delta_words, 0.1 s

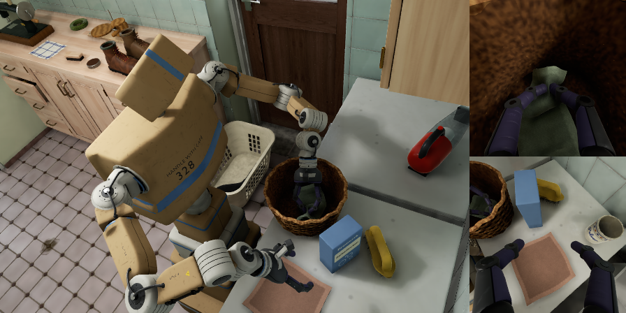R 1 938 419, 57 79 23, 37 0 -93, 78, tips 0 -48 146, 0 47 147. L 52 1089 693, -12 73 -67, -98 0 18, 1, tips 0 10 146, 0 -8 146. Camera 1139, -14 74 66, 98 18 0

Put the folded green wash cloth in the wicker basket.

R right 0 close 1t500500500i500500500 L left 3 down 12 near 2 tipaway 0 close 1t500478488i500531481
